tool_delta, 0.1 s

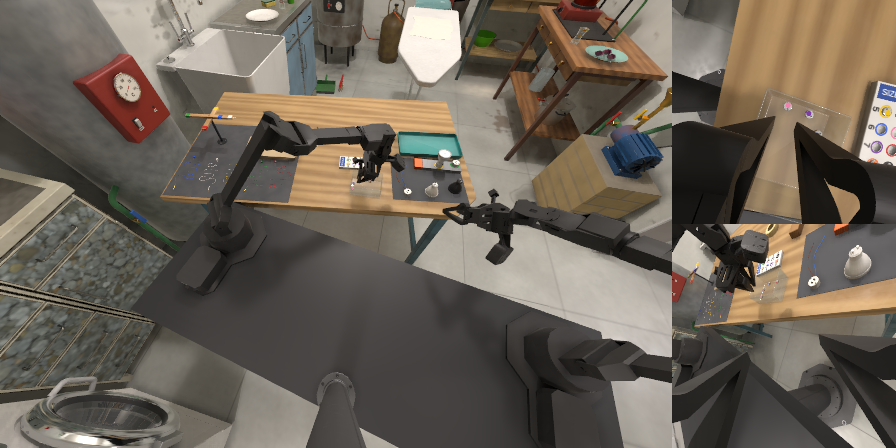R 324 511 350, -53 65 55, 85 43 31, 66. L 89 624 576, -30 95 0, 10 3 99, 20. Camera 691, 0 85 52, 100 0 0

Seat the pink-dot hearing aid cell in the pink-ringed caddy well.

R500500500500500500500 L499497520500503504500
